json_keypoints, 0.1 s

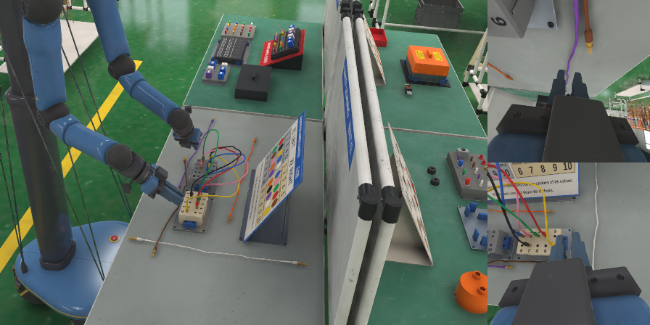R 489 -348 147, 74 13 -66, 17 -99 0, 16. L 451 102 54, 11 58 -81, -98 18 0, 16. Base. Camera 776 -1648 1189, -6 83 -56, 99 11 6
{"right": {"points": [400.3, -363.2, 226.2, 486.5, -330.5, 147.2, 492.3, -365.5, 147.1]}, "left": {"points": [437.9, 32.4, 150.9, 433.2, 104.8, 53.6, 468.2, 98.3, 53.6]}, "base": [0.0, 0.0, 0.000]}

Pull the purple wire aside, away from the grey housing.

{"right": {"points": [400.6, -363.4, 226.0, 486.7, -330.6, 147.1, 492.6, -365.6, 146.9]}, "left": {"points": [440.3, 42.6, 144.4, 436.2, 115.0, 47.2, 471.1, 108.2, 47.2]}, "base": [-0.1, 0.0, 0.000]}
